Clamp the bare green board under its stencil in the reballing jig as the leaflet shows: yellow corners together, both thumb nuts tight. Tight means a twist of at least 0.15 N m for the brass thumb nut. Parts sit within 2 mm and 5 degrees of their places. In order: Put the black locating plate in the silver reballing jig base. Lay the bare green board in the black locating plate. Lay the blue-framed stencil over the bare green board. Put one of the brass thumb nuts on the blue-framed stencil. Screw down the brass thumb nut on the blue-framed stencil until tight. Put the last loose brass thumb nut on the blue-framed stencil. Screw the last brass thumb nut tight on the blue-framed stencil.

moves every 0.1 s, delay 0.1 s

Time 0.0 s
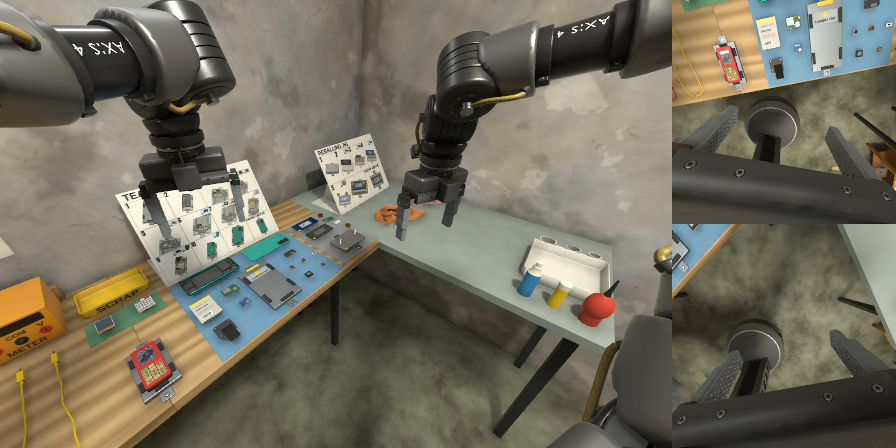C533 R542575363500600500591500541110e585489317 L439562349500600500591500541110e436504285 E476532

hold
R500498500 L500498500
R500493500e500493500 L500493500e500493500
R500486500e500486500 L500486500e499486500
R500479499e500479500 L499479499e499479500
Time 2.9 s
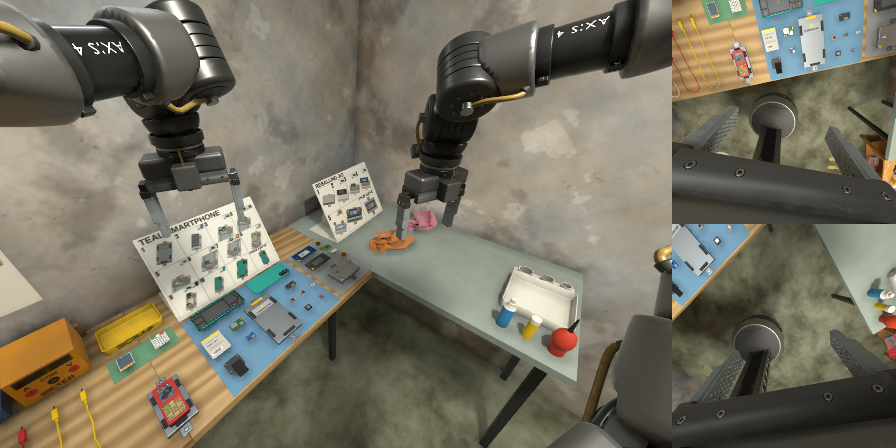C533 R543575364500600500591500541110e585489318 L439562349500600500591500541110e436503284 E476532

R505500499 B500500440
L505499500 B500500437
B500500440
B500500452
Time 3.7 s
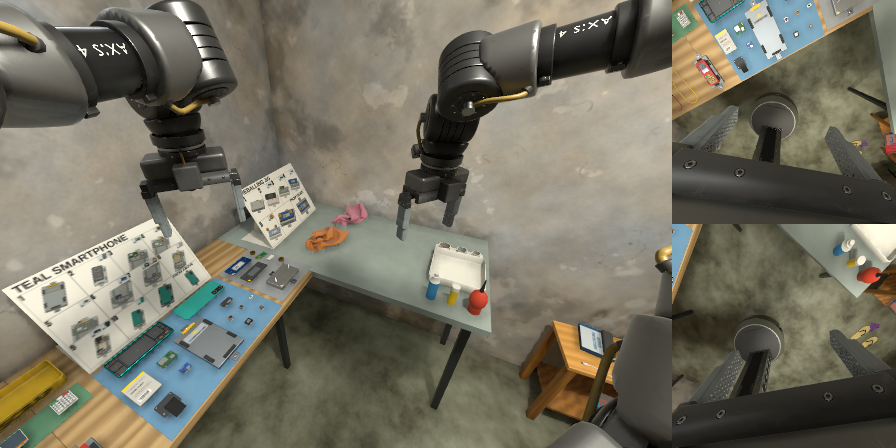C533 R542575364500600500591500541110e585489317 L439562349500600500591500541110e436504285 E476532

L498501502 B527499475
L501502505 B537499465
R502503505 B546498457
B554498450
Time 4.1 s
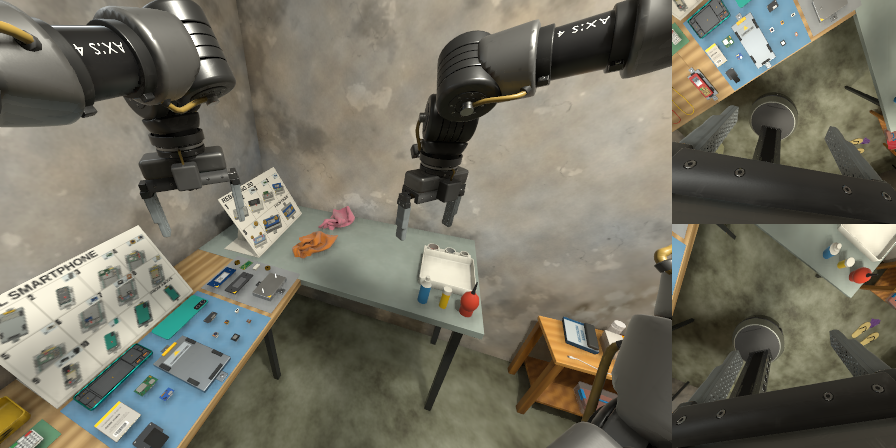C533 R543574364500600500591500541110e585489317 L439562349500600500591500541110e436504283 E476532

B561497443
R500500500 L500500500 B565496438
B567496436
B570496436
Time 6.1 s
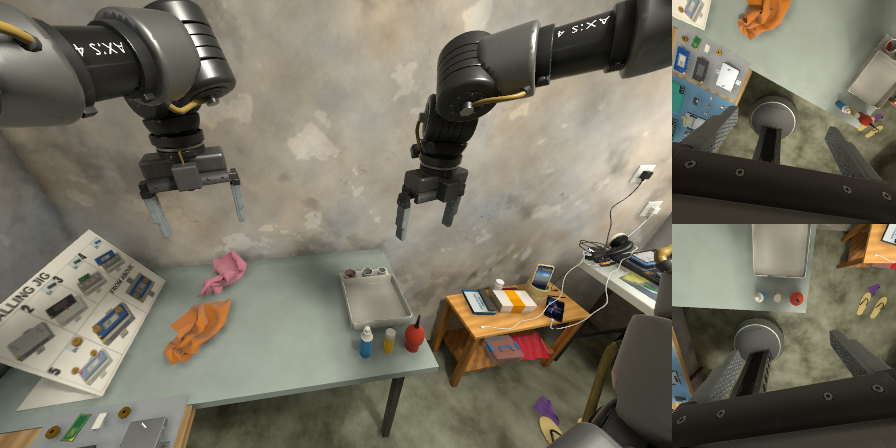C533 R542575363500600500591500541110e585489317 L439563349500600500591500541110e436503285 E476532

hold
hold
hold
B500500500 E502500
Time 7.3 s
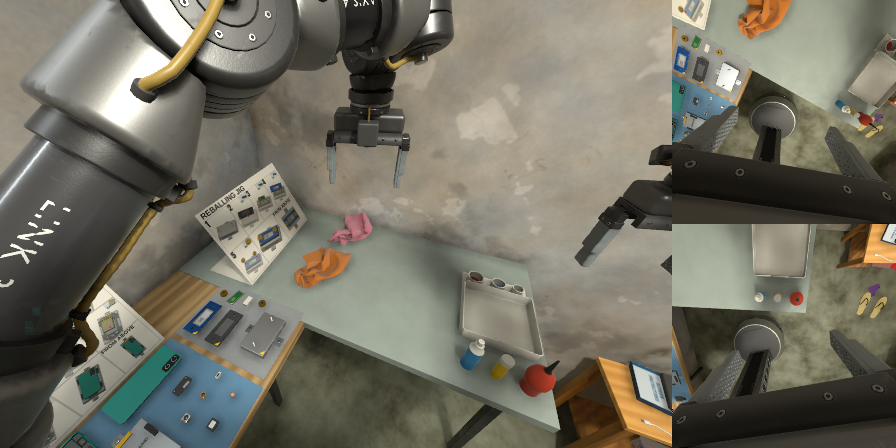C539 R613572310500600500598500478110e620487248 L521560360500600500598500478110e481501311 E512538

E625521
E595516
E560510
hold
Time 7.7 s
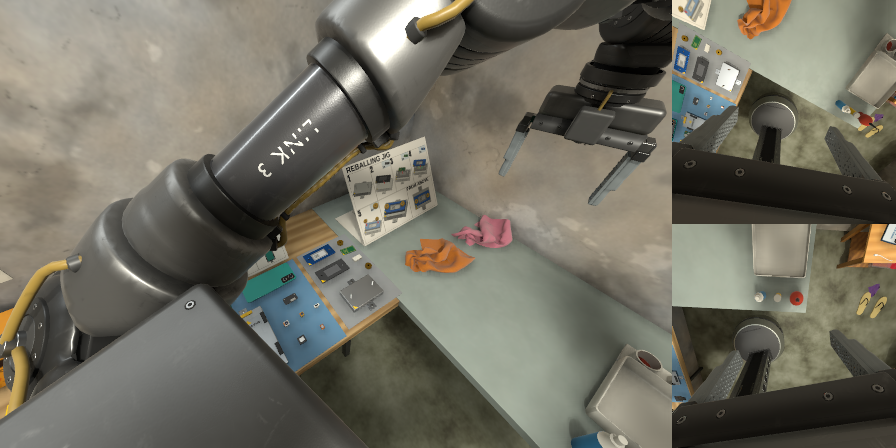C544 R637571243500600500574500433110e612485185 L582559332500600500574500433110e523500309 E542543

hold
hold
hold
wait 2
L492502506500500500460
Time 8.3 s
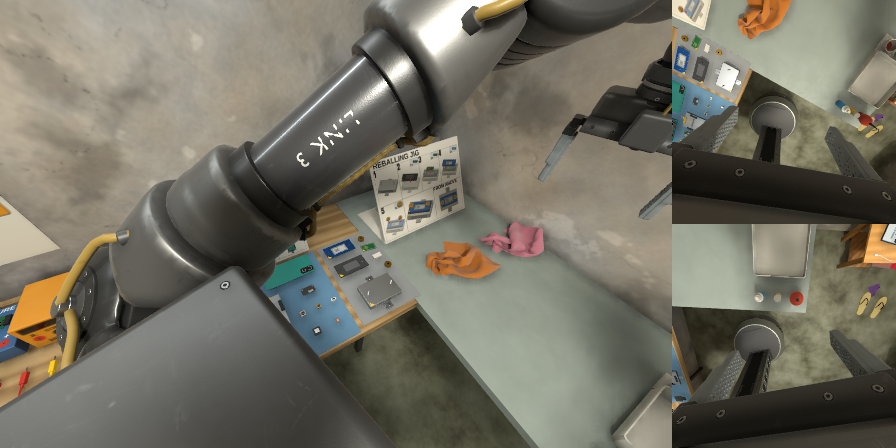C545 R637571234500600500569500428110e608485178 L589558326500600500569500428110e528500307 E546544

L483503512e478488529
L471505521500501500500e463480542
L461506527500502500500e453477544
L454507531500502500500e449482545
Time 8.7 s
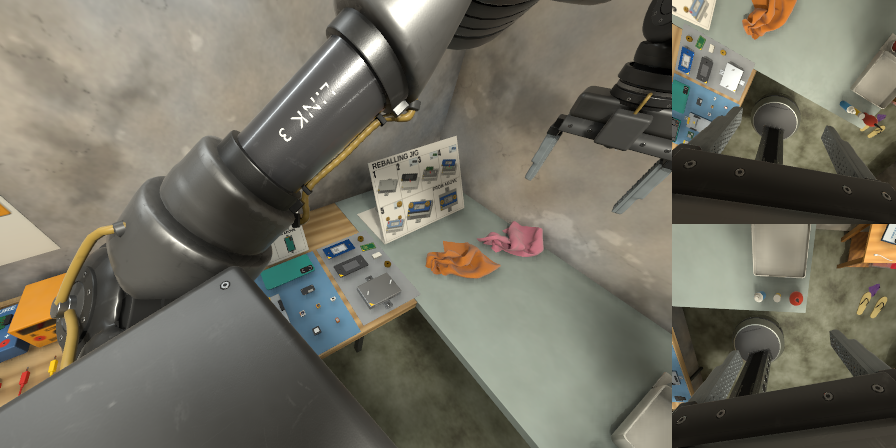C545 R637571234500600500569500428110e608485178 L583560331500600500569501428094e520495317 E546544

L452508531500502500500e450488543
L453509531500503500500e453494540
L454510531499503500500e455498536
L454512532499503500500e456502532
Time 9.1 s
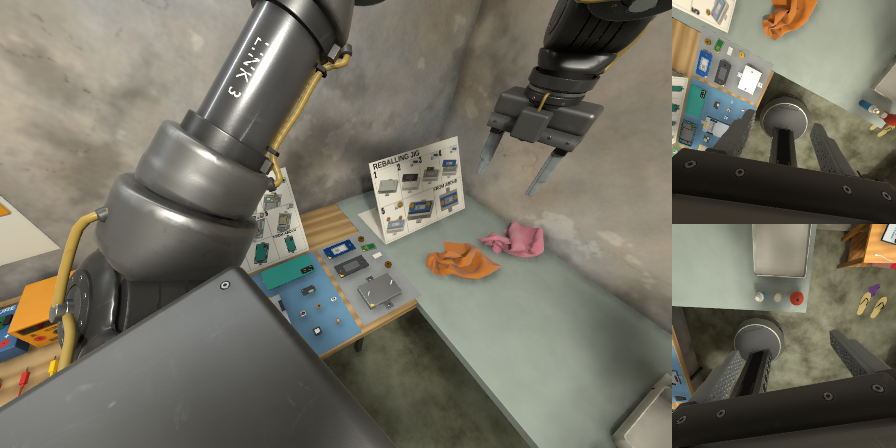C545 R637571234500600500569500428110e609485177 L565563343500600501567500425070e501490334 E546544

L454513532500502500500e458504528
L454515531500503500500e459506526
L455517530500503500500e461507525
L456521530500503501500e462510523
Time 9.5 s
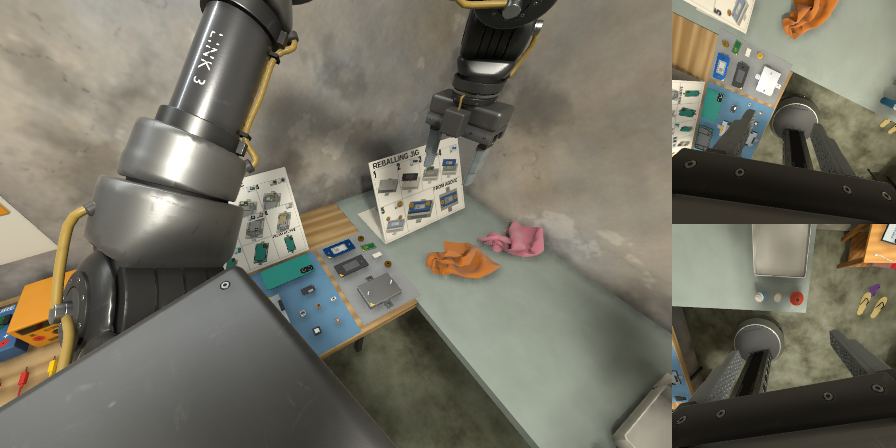C545 R637570234500600500569500428110e608485177 L546568356501600500564499423070e483491347 E546544

L457523530500503501500e463516524
L458527529500503501500
L460530528500503500500
L463534525500503500500
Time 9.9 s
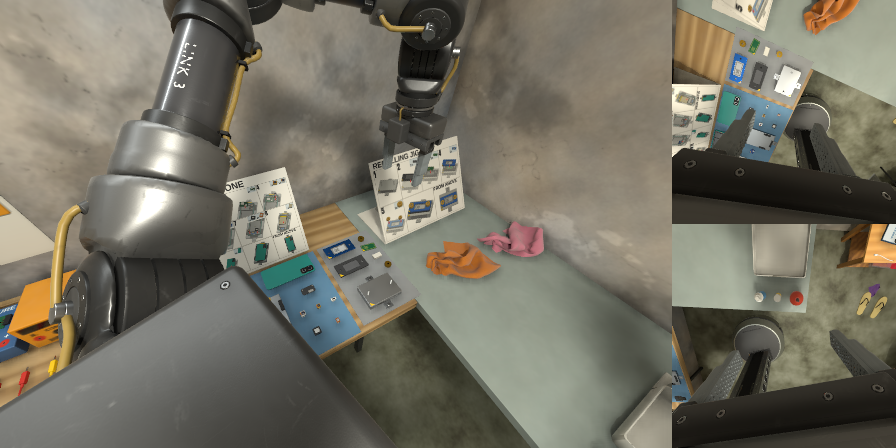C545 R637571234500600500569500428110e608485178 L529578368500600500560500420070e467497357 E546544

L465539523501503500500
L470543520501503500500
L475548517500503500500e481534519
L482551513500503500500e488535518
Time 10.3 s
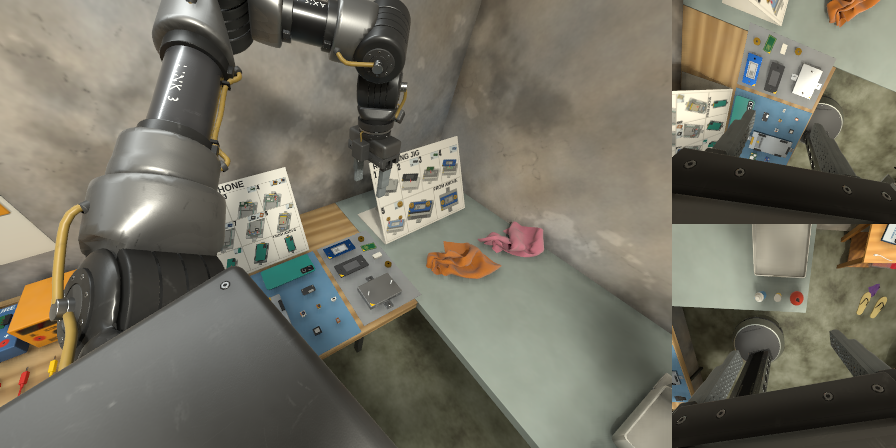C545 R637570234500600500569500428110e609485178 L515593377501600500557500418070e456507364 E546544

L487554509500503500500e493540518
L493556505501503500500e498542517
L496557502500503500500e502543515
L500556500500503500500e505541512
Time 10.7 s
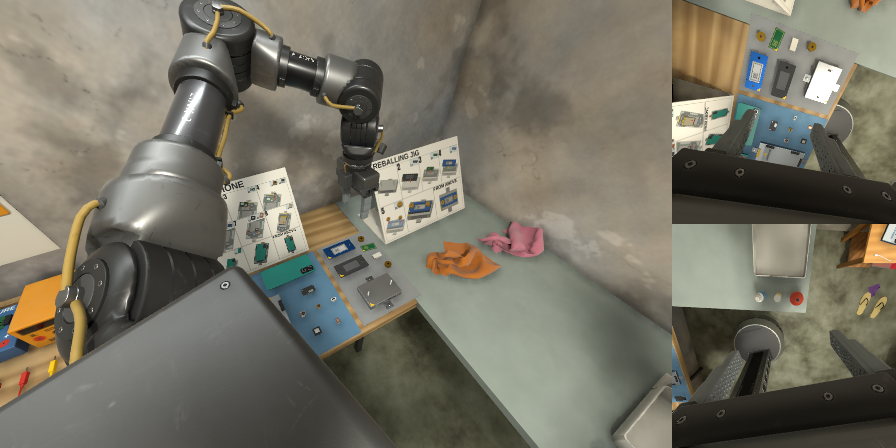C545 R637571234500600500569500428110e608485177 L509615381500600500553500415070e453523372 E546544

L500557500e507542510
L500557500501502500500e505545509
L500557500e504544507
L500553500500502499500
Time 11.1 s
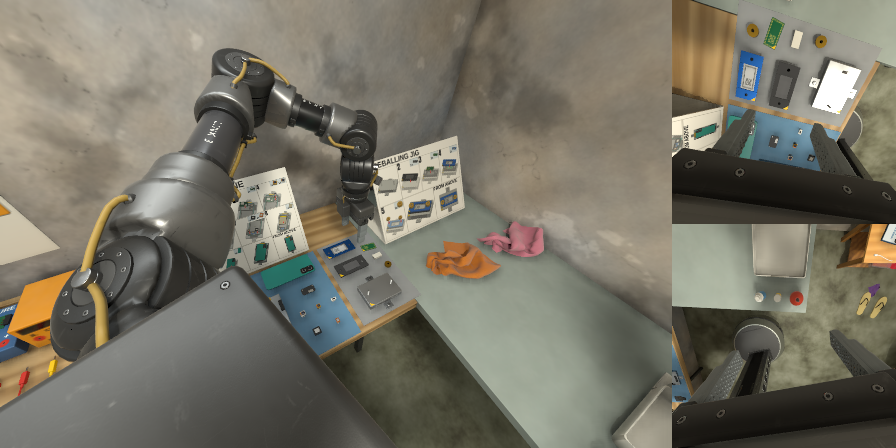C545 R637571234500600500569500428110e608485178 L509638381500600500550500413070e455540376 E546544

L500548500500502499500
L501534500
L500523499
L500510499
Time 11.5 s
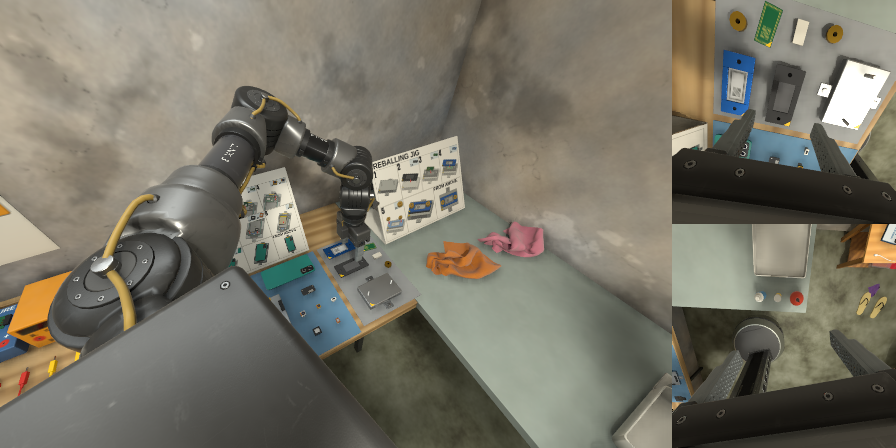C545 R637571233500600500569500428110e608485177 L509657381500600500548500412070e458553377 E546544

L500504499
hold
hold
hold
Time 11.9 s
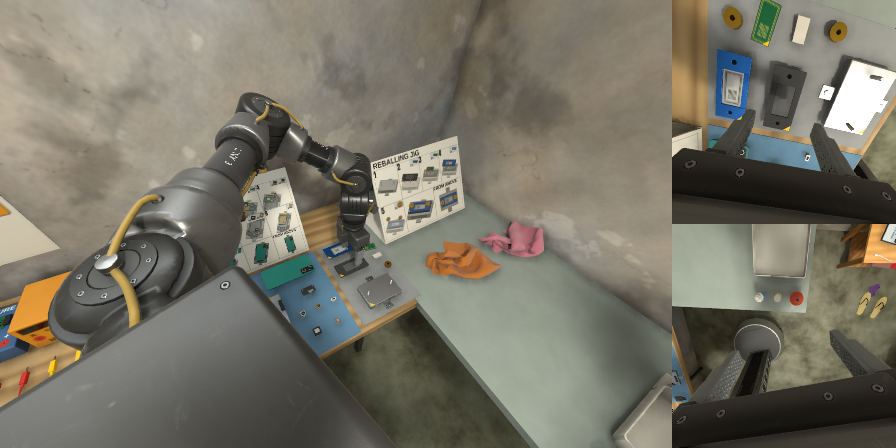C545 R637571234500600500569500428110e608485178 L509660381500600500548500412070e459555377 E546544

L502505503500501500492
L503512505
L502521504
L501526501e506521499
L501528500500501500500e504522498
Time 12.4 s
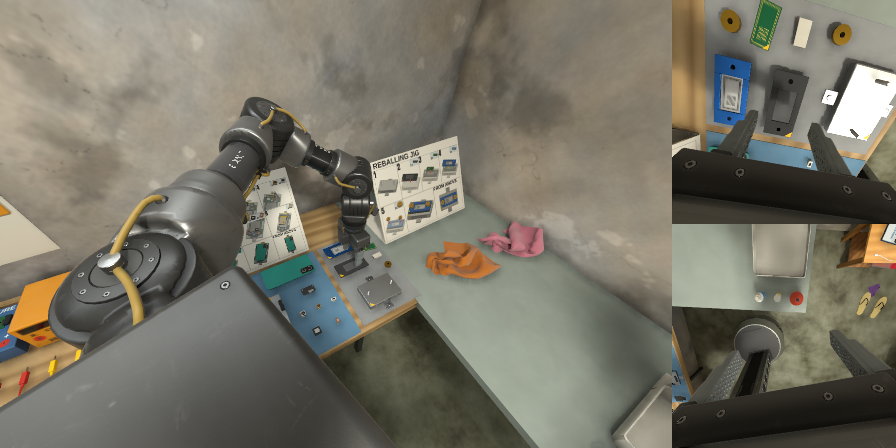C545 R637571234500600500569500428110e608485178 L510664383500600500547500412062e461558377 E546544

L500526500
L500520500
L500514500
L500507500
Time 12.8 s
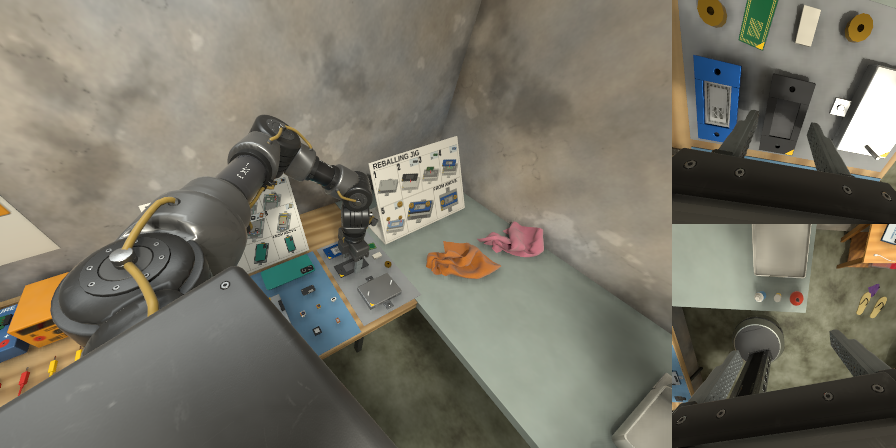C545 R637571234500600500569500428110e608485177 L510675383500600500546500411062e463566376 E546544

L500503500
hold
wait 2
L500500500501500500480
hold
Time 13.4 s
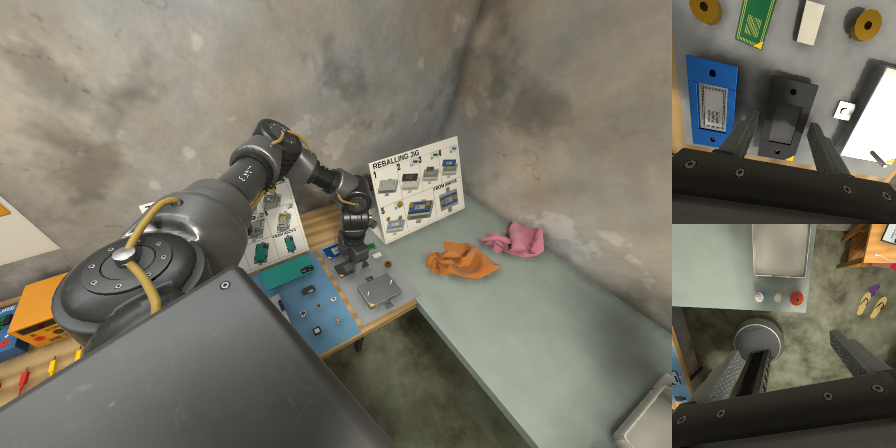C545 R637571234500600500569500428110e608485178 L510677383500600500546500411062e463567376 E546544

hold
hold
hold
hold
L500495499
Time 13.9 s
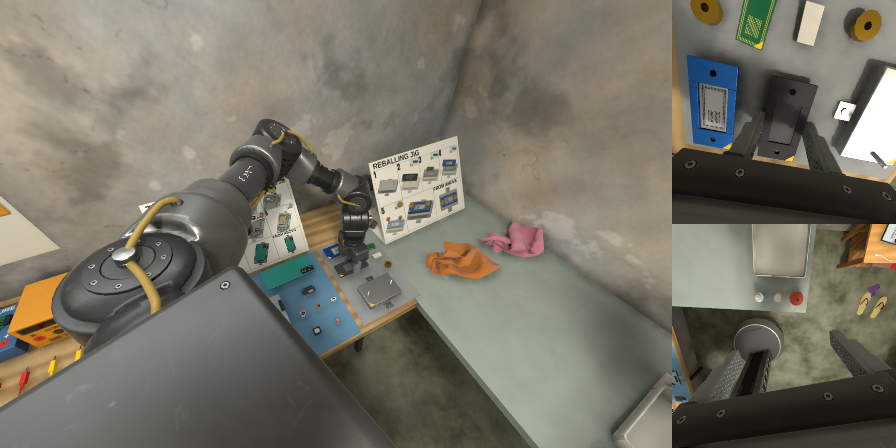C545 R637571234500600500569500428110e608485178 L510677383500600501546500411049e463567376 E546544

L500486499
L506477494
L514473484
L524477473
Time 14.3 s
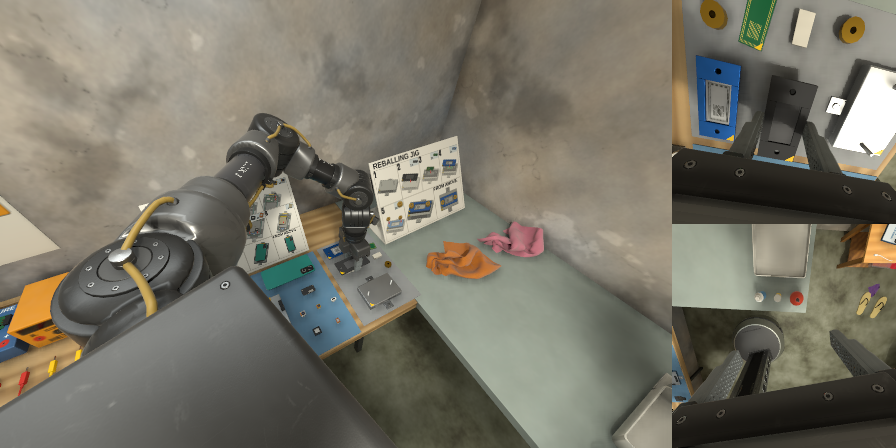C545 R637571233500600500569500428110e609485177 L511670381501600501546500411049e462565376 E546544

L532487465e530494497
L534497462
L533501463
L527501470
